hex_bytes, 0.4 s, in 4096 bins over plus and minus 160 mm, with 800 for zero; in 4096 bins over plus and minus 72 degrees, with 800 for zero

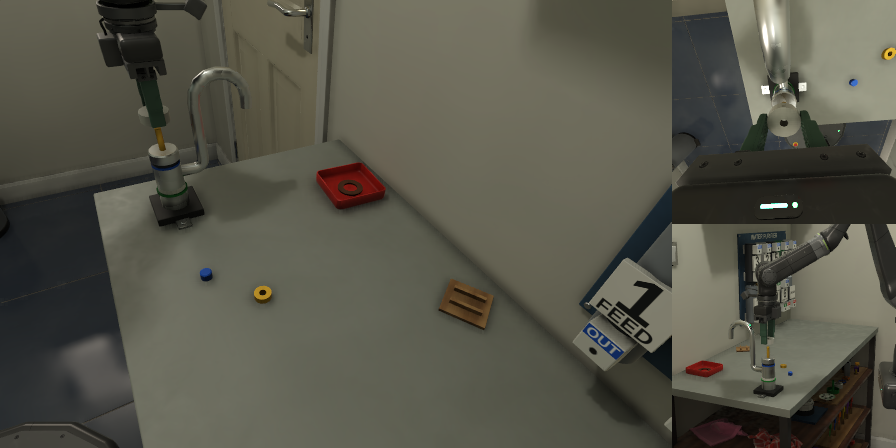R -261 288 570, 0 100 0, 50 0 -87, 43. Base. Camera 481, 5 66 75, 100 -7 0

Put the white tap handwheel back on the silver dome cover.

7FA7ED858800800800A37800800800
